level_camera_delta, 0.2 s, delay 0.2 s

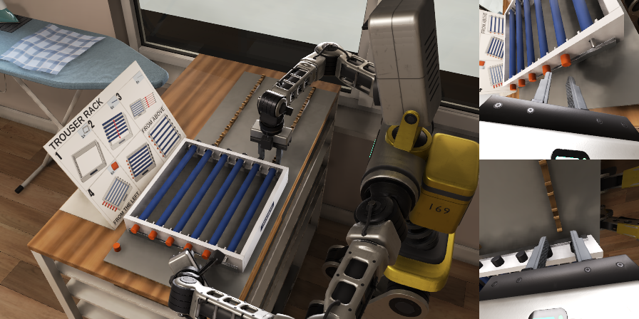R 77 1006 1028, 0 100 0, 92 0 -40, 42. L -128 994 657, -3 62 78, 46 70 -54, 28. Base. Camera 1063, -1 70 71, 100 2 0

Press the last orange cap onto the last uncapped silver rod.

R499500498499500500500 L445497518482524537500 B500500500
